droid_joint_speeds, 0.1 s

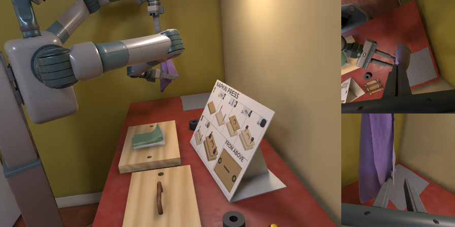R joints 91 0 -112 101 -161 84 -69, 706 141 206, 90 15 -41, 16 -99 0, 32. L joints 125 23 -117 69 123 -91 173, 699 197 427, 0 0 -100, 71 70 0, 2. Torso joints 749. Base. Camera -67 -1121 565, 47 81 -36, 83 -54 -14

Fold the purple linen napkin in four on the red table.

[0.00, 0.03, -0.02, -0.01, -0.02, -0.08, -0.02, 0.78, 0.00, 0.00, 0.00, 0.00, 0.00, 0.00, 0.00, 1.00, 0.000, 0.000, 0.000, 0.00]
